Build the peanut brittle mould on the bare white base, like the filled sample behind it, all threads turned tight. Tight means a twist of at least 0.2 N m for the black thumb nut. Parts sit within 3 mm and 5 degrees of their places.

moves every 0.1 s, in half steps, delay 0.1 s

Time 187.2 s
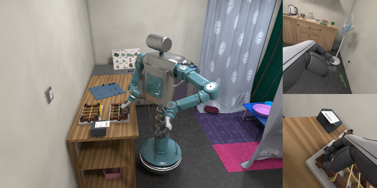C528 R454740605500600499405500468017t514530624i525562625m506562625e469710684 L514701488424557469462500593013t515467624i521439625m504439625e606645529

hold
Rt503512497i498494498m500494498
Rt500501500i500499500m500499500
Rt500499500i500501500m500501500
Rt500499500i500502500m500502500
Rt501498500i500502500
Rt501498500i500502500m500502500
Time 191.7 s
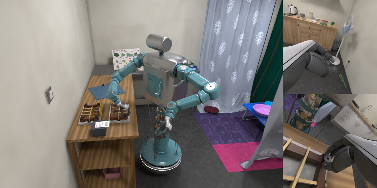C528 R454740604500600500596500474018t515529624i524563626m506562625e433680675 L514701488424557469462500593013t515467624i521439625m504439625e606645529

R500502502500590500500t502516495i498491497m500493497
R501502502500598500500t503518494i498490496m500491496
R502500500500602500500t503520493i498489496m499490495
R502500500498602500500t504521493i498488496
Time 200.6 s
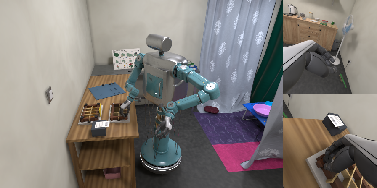C528 R455740605500600500412500453020t509529624i524564626m505564626e462707687 L514701488424557469462500593013t515467624i521439625m504439625e606645529

R500488500t503491500i500509499m500508499e491496494
R500476500t504493500m501509499
R500464500i500506500
R500460500t503498500i500501500m501502500
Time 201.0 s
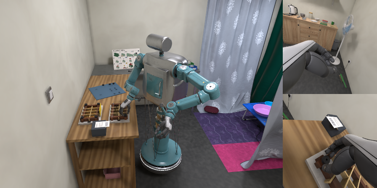C528 R455737605500600500412500453035t512522624i524572625m506572625e460706686 L514701488424557469462500593013t515467624i521439625m504439625e606645529

R500464500
R500474500i500499500
R500488500
hold
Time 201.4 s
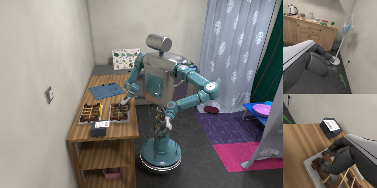C528 R455730605501600499412500453036t515521624i524572625m506573625e459706684 L514701488424557469462500593013t515467624i521439625m504439625e606645529

R500500500
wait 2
R490500514500502500500
R478500532500504500500
R462502552500508500500
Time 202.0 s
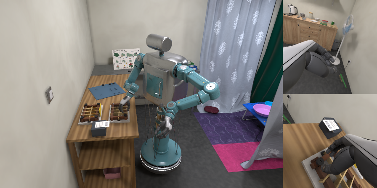C528 R453730606501600500411500454036t515521624i524572625m506573625e459706685 L514701488424557469462500593013t515467624i521439625m504439625e606645529

R452502568500510500500e478484571
R444504585502514500500e474476586
R440502592502514500500
R439504596500514500500
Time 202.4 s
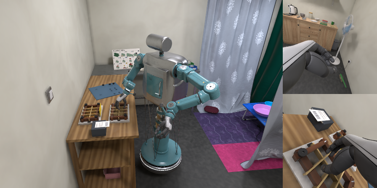C528 R443731621500600500408500461036t515521624i524572625m506573625e455703699 L514701488424557469462500593013t515467624i521439625m504439625e606645529

R440502598500516502500
R444504601500516502500
R448504600500516500500e488430598
R448504602502516500500
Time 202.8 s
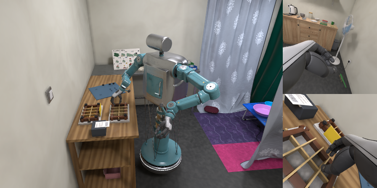C528 R433731639500600499405500470036t515521624i524572625m506573625e453694720 L514701488424557469462500593013t515467624i521439625m504439625e606645529

R450502603502516500500
R453504606500514500500
R455502604500514500500
R461502599502514500500
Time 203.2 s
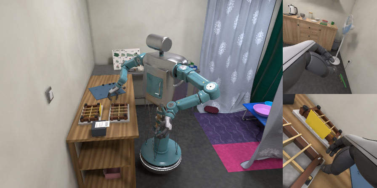C528 R422732661500600500402500480036t515521624i524572625m506573625e451674739 L514701488424557469462500593013t515467624i521439625m504439625e606645529

R465502590502514500500
R468504587500514500500e432322468
R468504595500514500500e441332446
R466502609500516500500e470374453
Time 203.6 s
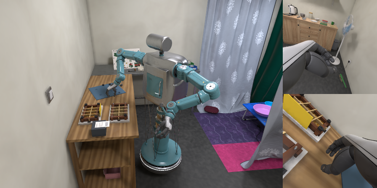C528 R414733682500600499400500490036t515521624i524572625m506573625e441642742 L514700488424557469462500593013t515467624i521439625m504439625e606645529

R466500617502518500500e494410474
R471500614502516500500e505442487
R476502613500516500500e511458499
R478504612500516500500
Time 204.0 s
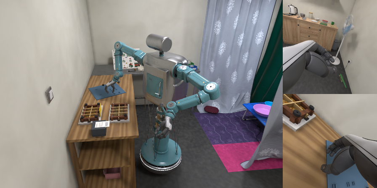C528 R408733705500600500400500502036t515521624i524572625m506573625e438621735 L514701488424557469462500593013t515467624i521439625m504439625e606645529

R480502613502516500500
R482502613502516500500e532496531
R484502614502516500500e539502541
R488504613500516500500e539512541
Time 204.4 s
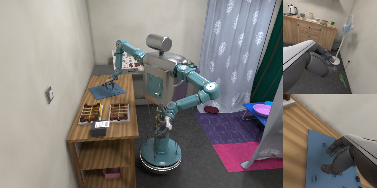C528 R403733729500600500401500513036t515521624i524572625m506573625e443617739 L514701488424557469462500593013t515467624i521439625m504439625e606645529

R492504615500516500500e540512539
R496504614500516500500e542518539
R498504615502516500500e542522537
R500504615502516500500e546528538
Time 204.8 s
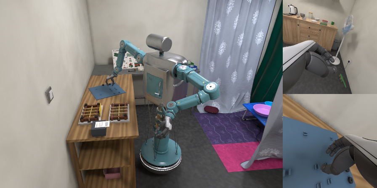C528 R402734752500600499403500524036t515521624i524572625m506573625e451619747 L514701488424557469462500593013t515467624i521439625m504439625e606645529

R500502615502516500500e552534540
R502502614500516500500e552540538
R506504615500514500500e551548533
R508504607500514500500e545548526
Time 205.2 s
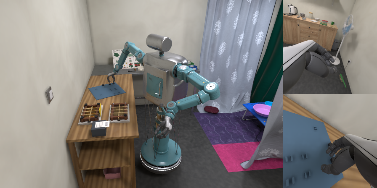C528 R402735773500600500406500533036t515521624i524572625m506573625e462626755 L514701488424557469462500593013t515467624i521439625m504439625e606645529

R509504595502514500500e533544517
R506502574502510500500e522536510
R506502551500506500500e509526504
R503500530500504500500e506514501
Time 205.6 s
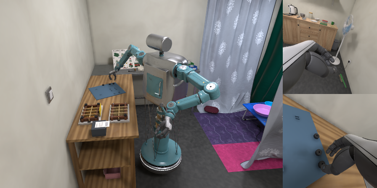C528 R404736794500600500409500542036t515521624i524572625m506573625e469636760 L514701488424557469462500593013t515467624i521439625m504439625e606645529

R501500513e502506500
Re496500499
hold
hold
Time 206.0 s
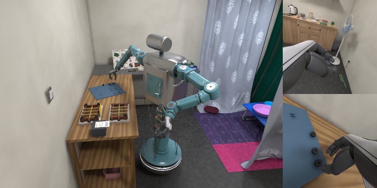C528 R404736797500600500410500543036t515521624i524572625m506573625e470638760 L514701488424557469462500593013t515467624i521439625m504439625e606645529

hold
hold
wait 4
Re494498499
hold
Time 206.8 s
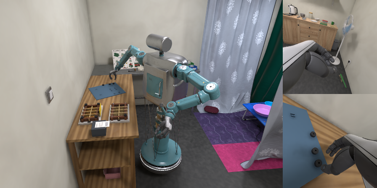C528 R404736797500600500410500543036t515521624i524572625m506573625e469638760 L514701488424557469462500593013t515467624i521439625m504439625e606645529

Re493494496
hold
hold
Re491494496
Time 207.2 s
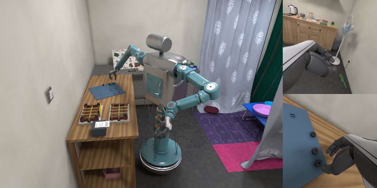C528 R404736797500600500410500543036t515521624i524572625m506573625e468637759 L514701488424557469462500593013t515467624i521439625m504439625e606645529

hold
R500500502
hold
Re491496496
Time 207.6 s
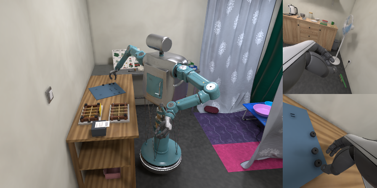C528 R404736797500600500410500543036t515521624i524572625m506573625e467636759 L514701488424557469462500593013t515467624i521439625m504439625e606645529

hold
Re489492493
hold
Re489496495
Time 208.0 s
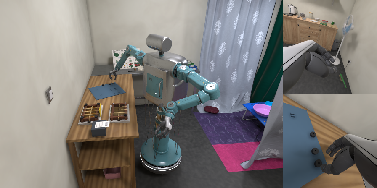C528 R404736797500600500410500543036t515521624i524572625m506573625e465636758 L514701488424557469462500593013t515467624i521439625m504439625e606645529

Re487494493
Re484494492
Re484492490
Re480494489
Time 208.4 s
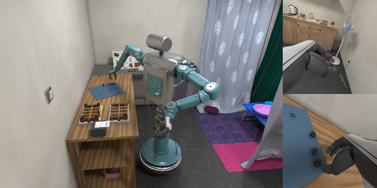C528 R404736797500600500410500543036t515521624i524572625m506573625e462635757 L514701488424557469462500593013t515467624i521439625m504439625e606645529

Re476496488
Re478496488
Re477496486
Re475498485
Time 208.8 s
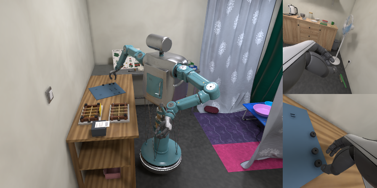C528 R404736797500600500410500543036t515521624i524572625m506573625e458633754 L514701488424557469462500593013t515467624i521439625m504439625e606645529

Re475500485
Re481496485
Re483500487
Re481502487
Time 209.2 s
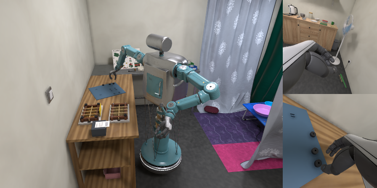C528 R404736797500600500410500543036t515521624i524572625m506573625e453633751 L514701488424557469462500593013t515467624i521439625m504439625e606645529

hold
R500508500
R498520500
R498534500
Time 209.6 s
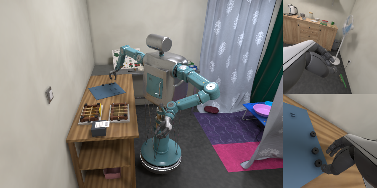C528 R404737797500600500410500543036t515521624i524572625m506573625e450634750 L514701488424557469462500593013t515467624i521439625m504439625e606645529

R498544500
R500548500
R500544502
R500534500
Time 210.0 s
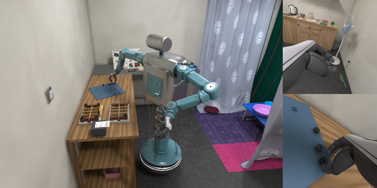C528 R404746797500600500410500543036t515521624i524572625m506573625e448642748 L514701488424557469462500593013t515467624i521439625m504439625e606645529

R500524500
hold
R500504500
hold
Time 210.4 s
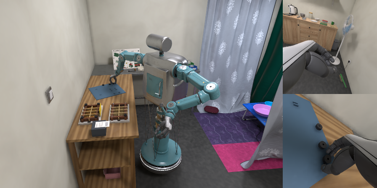C528 R404750797500600500410500543036t515521624i524572625m506573625e447649746 L514701488424557469462500593013t515467624i521439625m504439625e606645529

hold
Rt501503500i500497500m500496500
Ri500496500
Rt500503500i500496500m500496500
Rt500503500i500496500m500496500
Ri500496500m500496500
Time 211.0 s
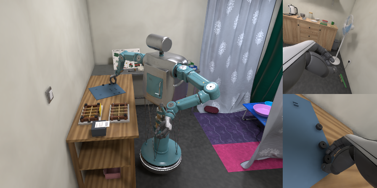C528 R404750797500600500410500543030t515523624i524569625m506569625e447649746 L514701488424557469462500593013t515467624i521439625m504439625e606645529

Rt500503500i500496500m500496500
Rt500503500i500496500m500496500
Ri500496500m500496500
Rt500503500i500496500m500496500
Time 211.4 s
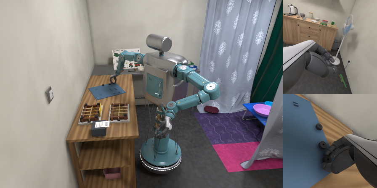C528 R404750797500600500410500543023t515526624i524564625m506564625e447649746 L514701488424557469462500593013t515467624i521439625m504439625e606645529

Rt500498500i500496500m500501500
Ri500495500
Rt500506499i500498499m500497499
Rt501514497i499497498m500493498
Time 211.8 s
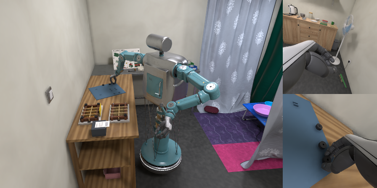C528 R404750797500600500410500543022t515525624i524560626m506564625e447648746 L514701488424557469462500593013t515467624i521439625m504439625e606645529

Rt501512498i499499499m500495499
Rt501509498i499497499
Rt501510498i499495499m499495498
R502496500t501512497i499494498m499493497
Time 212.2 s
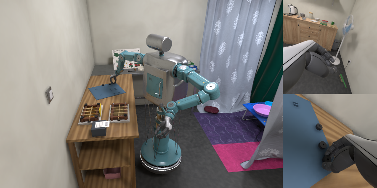C528 R404750797500600500410500543019t515528624i524561625m507562625e447648746 L514701488424557469462500593013t515467624i521439625m504439625e606645529

R500478498500496500500i499494498
R500460485500488500500t501514497i499492498m500492498
R499446465500472500500i499493498
R498446442500456500500t501515496m500492497e511428507
